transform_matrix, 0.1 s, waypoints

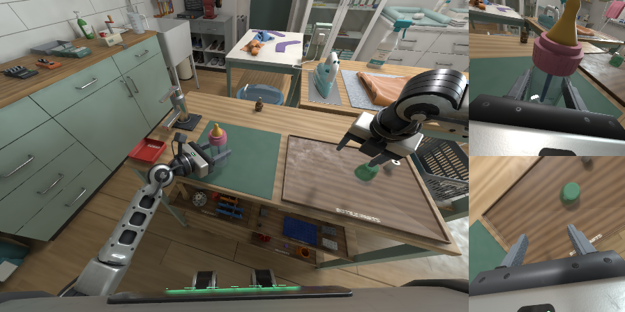R 380 -341 133, 24 -19 -95, -68 -74 -3, 74. L 470 35 69, 65 -73 -21, -75 -66 0, 57. Base. Camera 116 -2 461, 63 -1 -78, -2 -100 0
right matrix: 0.694 -0.677 0.244 0.380 -0.651 -0.735 -0.188 -0.341 0.307 -0.029 -0.951 0.133; gripper: 0.074
left matrix: 0.138 -0.751 0.646 0.470 -0.153 -0.661 -0.735 0.035 0.979 0.003 -0.206 0.069; gripper: 0.057
base: 0.000 0.000 0.000

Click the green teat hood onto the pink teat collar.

right matrix: 0.715 -0.648 0.263 0.367 -0.618 -0.761 -0.197 -0.409 0.328 -0.021 -0.945 0.116
left matrix: 0.140 -0.749 0.647 0.470 -0.160 -0.662 -0.732 0.035 0.977 -0.001 -0.213 0.069; gripper: 0.047
